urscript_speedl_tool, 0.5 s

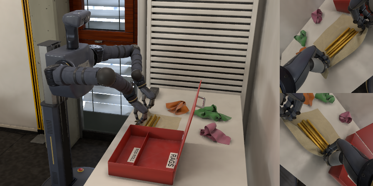R -3 885 1740, -18 98 0, 98 18 -4, 0, tips 15 43 123, 22 55 126, 5 53 125, -12 49 122, -28 51 109. L 47 886 1927, -12 99 6, -89 -13 43, 0, tips 15 -43 123, 21 -54 125, 3 -51 124, -12 -48 121, -28 -49 109. Base. Camera 1747, 0 38 93, 100 0 0

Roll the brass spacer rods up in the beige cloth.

speedl(in_tool([-0.017, 0.057, -0.032, 0.40, 0.00, 0.00]), a=5) # right
rq_move(255) # right
set_thumb([0.000, 0.000, 0.000]) # right
set_index([0.000, 0.000, 0.000]) # right
set_middle([0.000, 0.000, 0.000]) # right
set_ring([0.000, 0.000, 0.000]) # right
set_little([0.000, 0.000, 0.000]) # right
speedl(in_tool([-0.017, -0.059, -0.029, -0.40, 0.00, 0.00]), a=5) # left
rq_move(255) # left
set_thumb([0.000, 0.000, 0.000]) # left
set_index([0.000, 0.000, 0.000]) # left
set_middle([0.000, 0.000, 0.000]) # left
set_ring([0.000, 0.000, 0.000]) # left
set_little([0.000, 0.000, 0.000]) # left
set_base([0.000, 0.000, 0.000])
